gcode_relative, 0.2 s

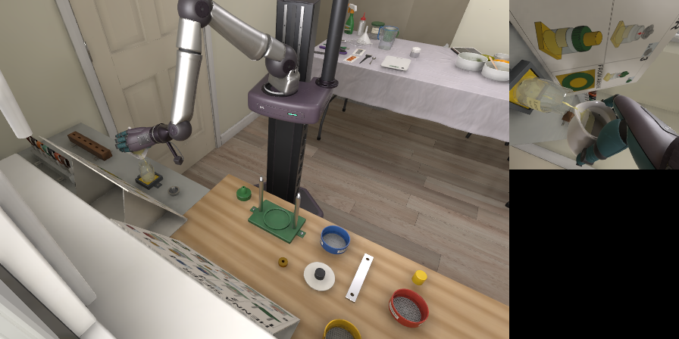R 445 -412 141, -42 -77 -48, 87 -50 3, 84, tips 15 -3 126, 21 97 127, 4 96 126, -12 93 122, -28 94 107. Base. Camera 1053 343 771, -69 -31 -66, -41 91 0

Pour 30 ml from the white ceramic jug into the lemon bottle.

G91 G1 X1.3 Y0.6 Z1.5 A-1.0 B0.9 C0.0 S68.5
